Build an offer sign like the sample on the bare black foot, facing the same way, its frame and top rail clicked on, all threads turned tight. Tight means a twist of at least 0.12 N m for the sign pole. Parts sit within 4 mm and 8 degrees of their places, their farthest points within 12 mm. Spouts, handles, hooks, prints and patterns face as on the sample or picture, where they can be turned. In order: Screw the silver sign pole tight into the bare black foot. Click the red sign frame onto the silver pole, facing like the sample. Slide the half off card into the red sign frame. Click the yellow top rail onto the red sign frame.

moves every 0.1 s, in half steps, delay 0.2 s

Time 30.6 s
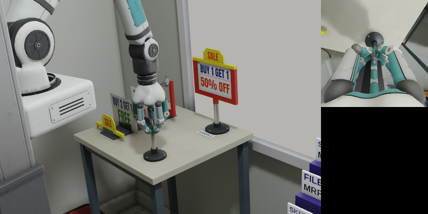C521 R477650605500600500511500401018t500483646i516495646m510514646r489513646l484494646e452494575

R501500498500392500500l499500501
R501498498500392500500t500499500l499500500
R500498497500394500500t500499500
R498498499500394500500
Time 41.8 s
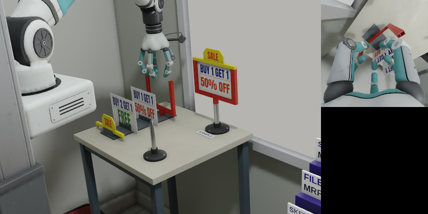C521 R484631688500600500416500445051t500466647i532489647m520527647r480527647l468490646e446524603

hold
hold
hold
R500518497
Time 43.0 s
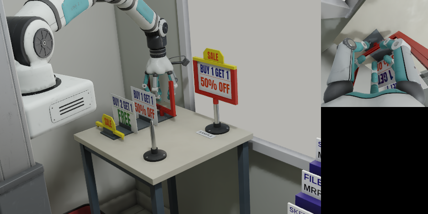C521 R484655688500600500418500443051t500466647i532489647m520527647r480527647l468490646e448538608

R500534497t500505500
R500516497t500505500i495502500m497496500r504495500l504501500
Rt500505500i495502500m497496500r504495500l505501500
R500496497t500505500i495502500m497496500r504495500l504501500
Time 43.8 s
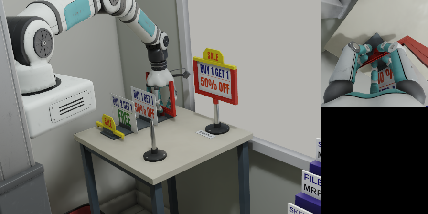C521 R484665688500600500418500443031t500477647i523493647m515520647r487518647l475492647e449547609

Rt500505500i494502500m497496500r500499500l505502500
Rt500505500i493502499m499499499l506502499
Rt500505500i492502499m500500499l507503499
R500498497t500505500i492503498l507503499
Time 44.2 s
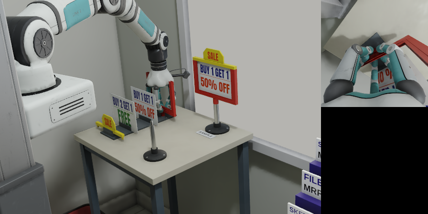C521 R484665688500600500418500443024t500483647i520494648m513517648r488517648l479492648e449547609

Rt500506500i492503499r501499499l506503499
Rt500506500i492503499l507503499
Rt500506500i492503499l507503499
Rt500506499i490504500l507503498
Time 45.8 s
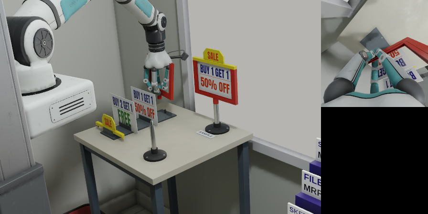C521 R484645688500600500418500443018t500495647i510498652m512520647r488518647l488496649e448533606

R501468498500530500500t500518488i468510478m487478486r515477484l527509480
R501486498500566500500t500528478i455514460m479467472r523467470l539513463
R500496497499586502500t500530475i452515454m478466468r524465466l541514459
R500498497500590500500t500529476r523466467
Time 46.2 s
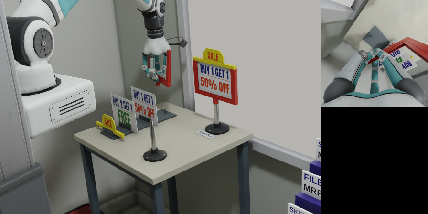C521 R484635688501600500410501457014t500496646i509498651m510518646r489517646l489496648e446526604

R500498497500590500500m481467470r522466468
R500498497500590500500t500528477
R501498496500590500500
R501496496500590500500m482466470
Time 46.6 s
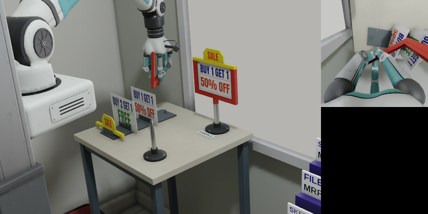C521 R484635688500600500402500521012t500497645i508498650m508518645r490517646l490497647e447526604

R500496497502590501500r521466468
R500496497502588501500
R499486494500564500500
R500470490500534500500
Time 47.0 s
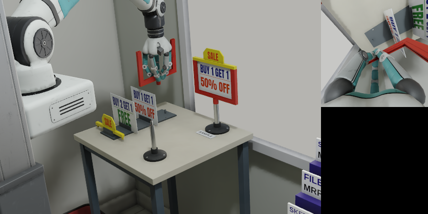C521 R484635688500600500442500582012t500497645i508498650m509518645r490517646l490497647e447526604

R497462470500522500500
R495464446500524500500
R494476428500530500500t500528476m483466471r521466469
R493490420500534500500
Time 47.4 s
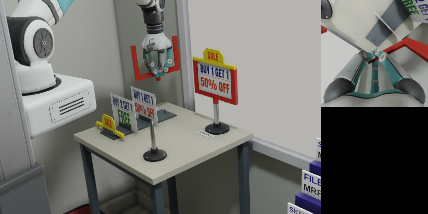C521 R483630684500600500460500592012t500497645i508498650m509518645r490517646l490497647e446521602

R493500417500534500500
R492500421500536500500
R494500425499536502500
R494500428499536502500
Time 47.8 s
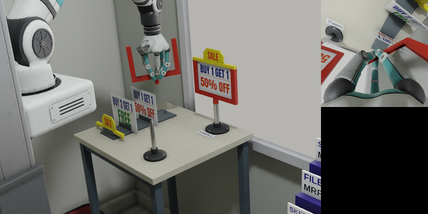C521 R482628667500600501484499599012t500497645i508498650m509518645r490517646l490497647e445507593

R494500428500536500500t500529476m484465471r520466469
R494500428500536500500
R494500431500536500500
R494500431499536502500
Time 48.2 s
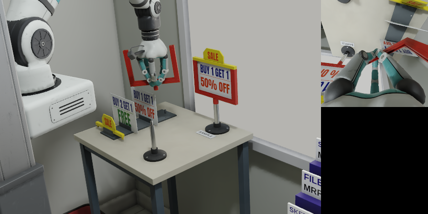C521 R480629652500600501511499599012t500497645i508498650m509518645r490517646l490497647e444499586

R493500430497536500500
R494500428498538499500
R494498428500536500500
R494498425500536500500
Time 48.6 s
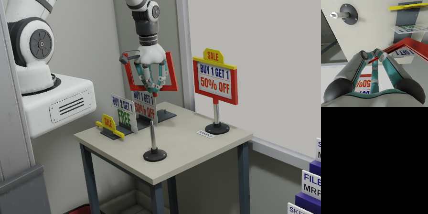C521 R479629637500600500538500593012t500497645i508498650m509518645r490517646l490496647e443492579

R493500422500536500500
R493502417500536500500t500529475m485465471
R492504414499536502500
R492508411499534502500
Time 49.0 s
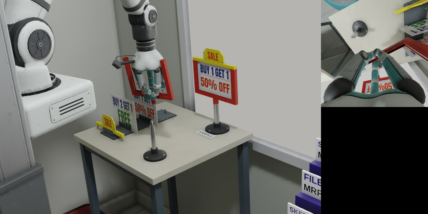C521 R478630622500600500561500579012t500497645i508498650m509518645r490517646l490496647e442487571

R493514430500524500500
R495520454500514500500
R500516477500508500500
hold
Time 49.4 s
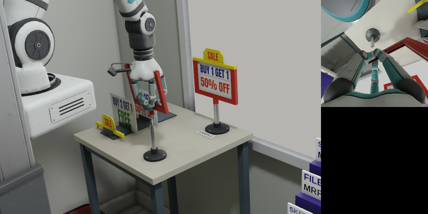C521 R476633605500600500577500564012t500497645i508498650m509518645r490517646l490496647e442483564

Rt500530474m486464471r519466470
hold
hold
R500498497499498502500
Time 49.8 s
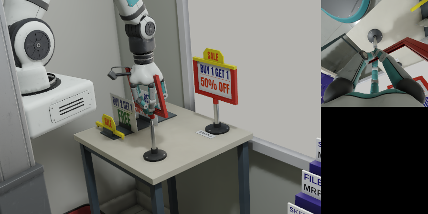C521 R476634604500600500578500562012t500497645i508498650m509518645r490517646l490496647e443483565

R500500497498496509500
R501502496498494516500
R504504495497492518500
R501504496496492515500
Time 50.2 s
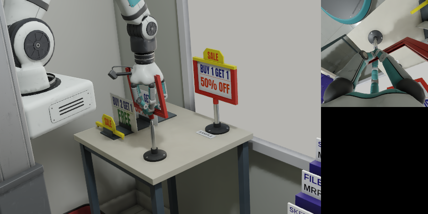C521 R476634604496600499577504564012t500497645i508498650m509518645r490517646l490496647e444484565

R500506497
R500508497
R500510497
R500510497t500530473m486464472r518466471
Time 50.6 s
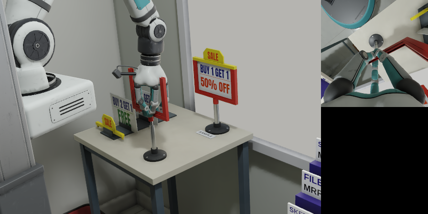C521 R476636603487599497574512567012t500497645i508498650m509518645r490517646l490496647e448486566

R500510497
R500510497
R500510497
R498508499
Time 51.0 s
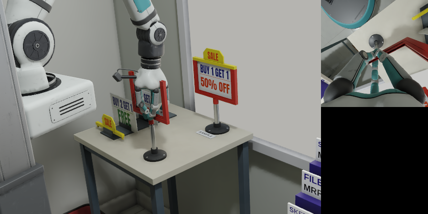C521 R476639603487599497574511567012t500497645i508498650m509518645r490517646l491497647e449488568

R498510499
R500514497
R500518497
R498498499t500528477m480467470r522467468
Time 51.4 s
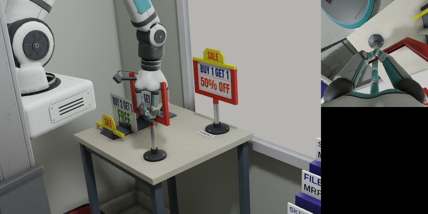C521 R476640603488599497574511567012t500497645i508498650m509518645r490516646l491496647e450489569

hold
hold
hold
hold
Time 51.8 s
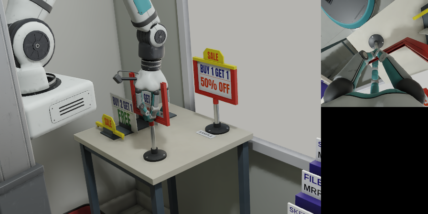C521 R476640603487599497574511567012t500497645i508498650m508518645r491517646l491497647e450489568

hold
R498496496502500501500
R497492498
R497492498502500501500r521466468
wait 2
R495492496t500522484i462511469m485473479r517472478l532511473
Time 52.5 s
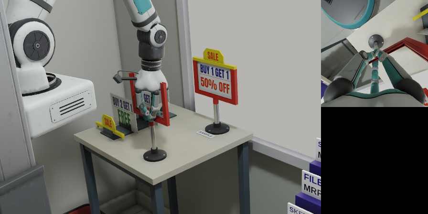C521 R476640603487599498573511567012t500497645i508499650m508518645r490517646l490497647e450488568

R495490496t500508495i485504492m494490494r507489494l512504492
Rt500499500i500500499m500499500r500499500l500499500
Ri501500498m500500499r500500499
Rt500499499i501499497m500499499l500500499
Rm500499499r501499499
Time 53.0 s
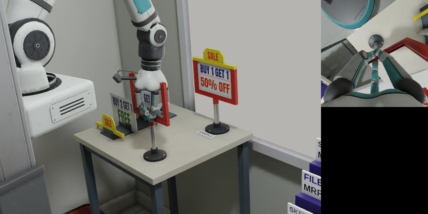C521 R476639603487599498573511567017t500496646i510498651m509521647r489519647l488496648e450488568

Rt500497500i501499498m501499499r500499499l499499499
Rt500491501i505497498m505502499r497502498l495498499
Rt500484502i509496498m509505499r493505498l493497499
Rt500483501i511495498m513509499r490509498l491497499
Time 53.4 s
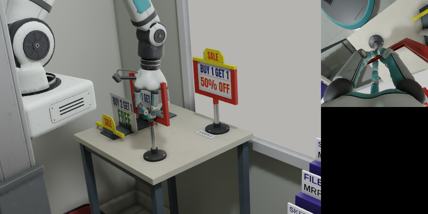C521 R476639603487599498573511567021t500495645i513498649m510523647r488522647l486496648e450488568

Rt500484501i512495500m514511500r490510500l489497500
Rt500486500i511496500m509510501r492510501l488496500
Rt500489500i510496500m505507501r495507501l490497500
Rt500493500m501503501
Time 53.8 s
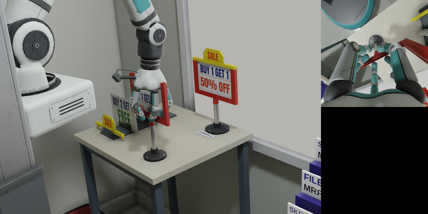C521 R475639603487599498573511567055t500473646i526492647m524533646r477531646l475492647e449488568

R501492498t500504501i496501500m498498501r502498501l504501500
R500474497t500504500i495502500m496494500r504494500l505502500
R500450497t500505500i495502500m494491500r506491500
R500424497t500503500i497501500m493490500r507490500l503501500
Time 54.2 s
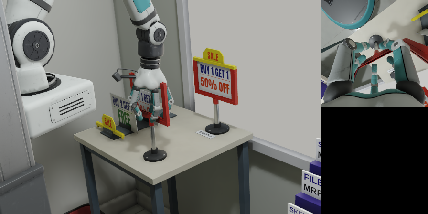C521 R475637603487599498573511567061t500470647i529490647m525535647r476534647l471491647e449488567

R500406497m493490500r507491500
R501398498t500505498i492503497m496494497r504495498l508503497
R501396498t500501500i499500500m499499500r501500500l501500500
R501394498m499498500r501499500
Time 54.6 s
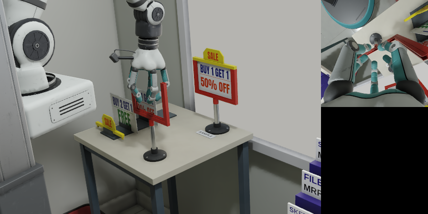C521 R475621603487599498574511567041t500474647i525492647m518524647r483523647l475492647e441480559

R500400507t500503499i496501499m497496499r503496499l503501499
R496414529500502500500t500499500i502499500m498497500r501498500l498499500
R492442557
R490488580500502497500i503499501l497499501
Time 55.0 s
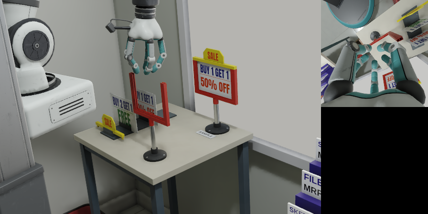C521 R475599604487599498574511567034t500476646i522493646m515521646r485521646l478493646e430474548

R487522593501502496500r500500501
R488538596501502496500
R486538595501502496500
R487540593504502495500
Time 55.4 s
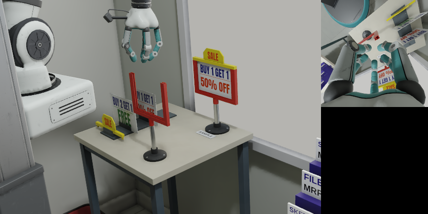C521 R473598622489599498575509566035t500474646i524492646m515521646r485521646l476492646e431476554

R487538593504502495500
R486538592502502494500
R487538593502502494500
R487538593504502495500
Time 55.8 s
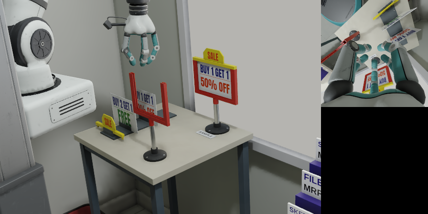C521 R470606643493600498576507564035t500474646i524492647m515521646r485521647l476492647e435483569

R487540593504502495500
R487544590504502495500
R487552580504502495500
R492566561504502495500
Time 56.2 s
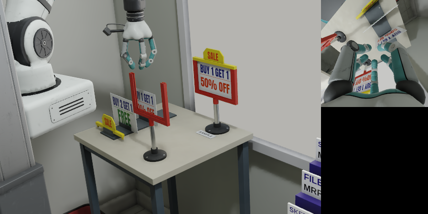C521 R467615664497600499577503563035t500474646i524492647m515521646r485521647l476492647e437494584

R494570541502502497500
R498558519
R499536504
R500514497
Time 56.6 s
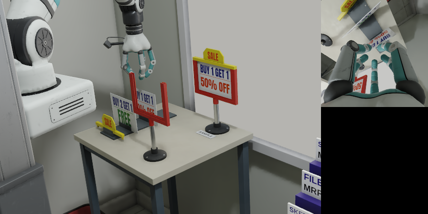C521 R466629676499600500578501562035t500474646i524492647m515521646r485521647l476492647e438507596

hold
hold
R501498498
hold
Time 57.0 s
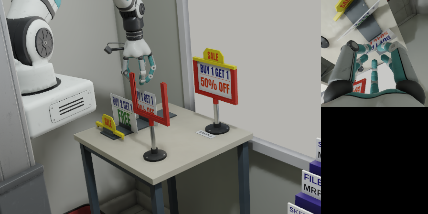C521 R465633676499600500578500562035t500474646i524492647m515521646r485521647l476492647e438510598

hold
hold
R502514497
R502534497500500497500
R502546497
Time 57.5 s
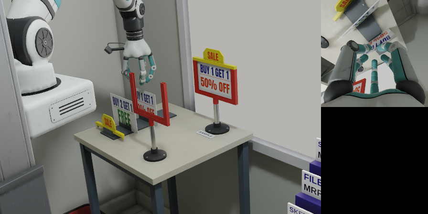C521 R466633676499600500578500562035t500474646i524492647m515521646r485521647l476492647e438510598

R501546498t500501500i498501500m499499500r501498500l502501500
R501538498t500504500i495502500m497497500r503496500l505502500
R500528497r503496500
R500514497t500504500i495502500m497496500r503496500l505502500
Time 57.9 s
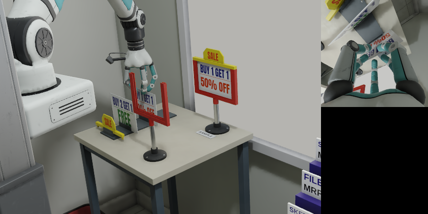C521 R466643676500600500578500562034t500475646i524492647m515520646r485520647l476492647e439515601

R501504498t500504500i495502500m498496500r503495500l505502500
Rt500504500i495502500m498496500r503495500l505501500
Rt500504500i495502500m497496500r503495500l505501500
R501498498t500504500i495502499m497496500r504495499l505501499
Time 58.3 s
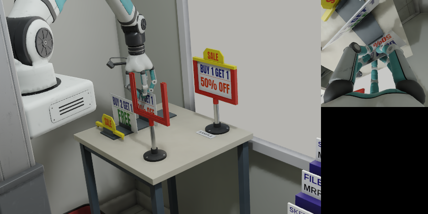C521 R466646676500600500578500562023t500480646i518494647m512516646r489515647l482494647e440517603

Rt500504500i494501499m497496500r504495499l505502499
Rt500504501i495501500m497496500r504495500l505502500
Rt500504500i495501500m497496500r500500499l505502500
Rt500505500i495502500m497496500r500500499l505502500
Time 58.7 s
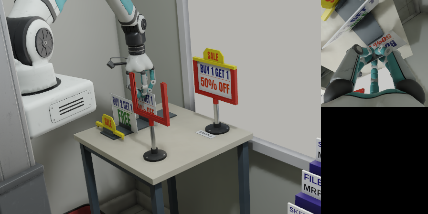C521 R466646677500600500578500562013t500485646i513496647m509512647r492511647l487495647e440518603

Rt500506500i493503500m499499500l507503500
Ri492503501m500499499l508503501
Rt500507499l508503500
Rt500504498i492503498m498495498r502497499l508503498
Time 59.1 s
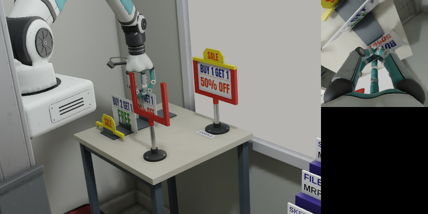C521 R466646677500600500578500562010t500488648i510497649m507511648r491512647l489496649e440518603

Rt500506496i491503493m496492496r504494497l509503493
R501488498l509502493
R501470498
R500444493
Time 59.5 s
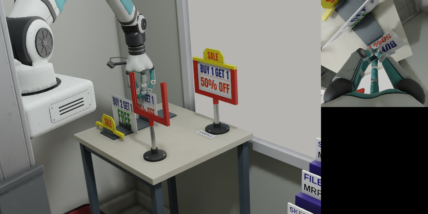C521 R466646677500600500578500562009t500489648i508498650m507511648r492512647l492498650e440518603

R502422484498500499500
R505410466t500505497i492503495l508503495
R506412445
R508416429498500499500
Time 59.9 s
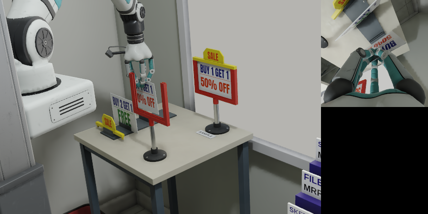C521 R467633675501600500578499562008t500489648i509497649m507511647r492511647l491497649e438511599

R510420420
R510424417497500498500i493504496l507504496
R510426417t500504497
R510426417496500499500
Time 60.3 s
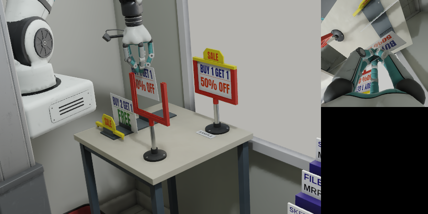C521 R469616660502600499578499562008t500489647i509497649m507510647r492511647l491497649e436495586

R511424416
R510424417497500498500
R510424417
R510426417
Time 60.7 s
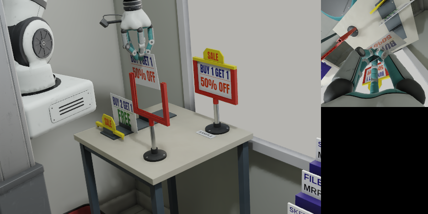C521 R471600642503600498578499562009t500489647i509497649m507511647r492511647l491497649e432482569

R511426416496500499500
R511426416
R510424417i494505496
R510438417498500499500
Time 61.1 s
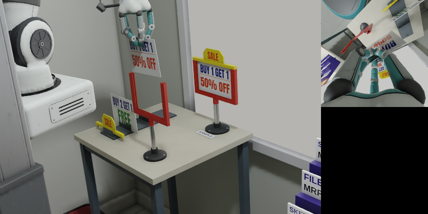C521 R473583623504600496578499562009t500489647i509497649m507511647r492511647l491497649e424473547

R510460417l506504496
R508492436t500504498
R505520466
R503528490
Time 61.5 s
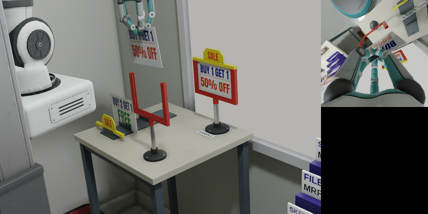C521 R475574608505600496578498563009t500489647i509497649m507511647r492511647l491497649e418470536

R502516497498500499500
hold
R501498498l506505496
hold
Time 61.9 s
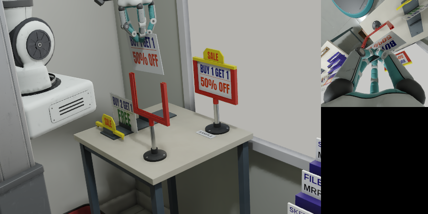C521 R475578605505600495578499562009t500489647i509497649m507511647r492511647l491497649e417470535

hold
Rt500503498
hold
R500500497499502502500i495505496
R501502498494504508500
R503506500492504511500t500503498
